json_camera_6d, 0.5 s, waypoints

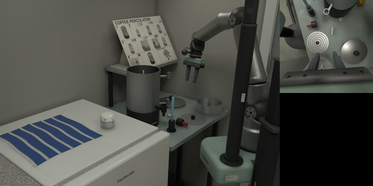R 276 -73 1629, -15 97 21, -66 -26 70, 40. Base. Camera 686, 1 -94 -34
{"arm": {"position": [0.276, -0.073, 1.629], "rotation": [-0.732, 0.031, -0.681, -0.663, -0.259, 0.702], "gripper": 0.040}, "base": [0.000, 0.000, 0.000]}

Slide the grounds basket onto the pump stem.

{"arm": {"position": [0.402, 0.029, 1.723], "rotation": [-0.578, 0.266, -0.772, -0.816, -0.203, 0.541], "gripper": 0.040}, "base": [0.000, 0.000, 0.000]}
